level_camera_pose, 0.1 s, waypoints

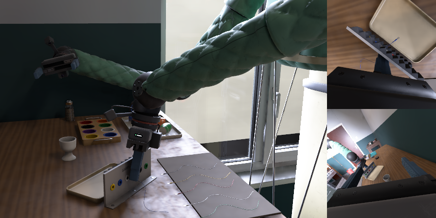R -347 187 1170, 10 7 -99, -97 23 -8, 110. L -68 382 813, -19 97 -17, 12 19 97, 0. Camera 431, 0 26 97, 100 -1 0
R413547543510507401403523492110 L483596453481597483512519597000

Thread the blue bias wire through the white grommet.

R413547542 L483595453481597483512519597014
